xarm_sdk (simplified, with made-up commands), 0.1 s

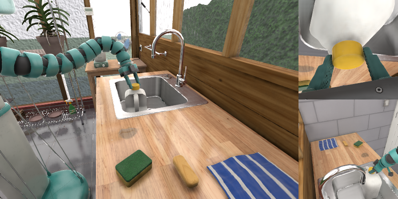R 737 77 1141, 34 -36 -87, 73 69 0, 53. Camera 767 -745 1485, 6 88 -48, 100 -7 0
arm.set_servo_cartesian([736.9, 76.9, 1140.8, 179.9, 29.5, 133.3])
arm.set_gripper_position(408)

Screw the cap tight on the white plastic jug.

arm.set_servo_cartesian([734.9, 77.5, 1125.9, 180.1, 28.4, 133.1])
arm.set_gripper_position(355)
